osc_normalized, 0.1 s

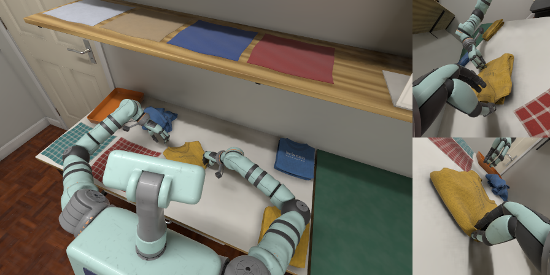R 553 34 817, 6 17 -98, 37 91 18, 0, tips 14 33 104, 18 46 106, 4 46 105. L 541 268 886, 1 -24 -97, -8 97 -24, 34, tips 13 -16 104, 18 -62 105, 3 -62 105. Base. Camera -2 -145 1641, 64 22 -74, 38 -92 5

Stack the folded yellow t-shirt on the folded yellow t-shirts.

[0.000, 0.000, 0.000, 0.000, 0.000, 0.000, 1.00, 0.000, 0.000, 0.000, 0.000, 0.000, 0.000, 0.000, 0.000, 0.000, -0.013, 0.004, 0.041, 0.048, 0.004, 0.074, 0.17, 0.000, 0.000, 0.000, 0.000, 0.000, 0.000, 0.000, 0.000, 0.000, 0.000, 0.000, 0.000]
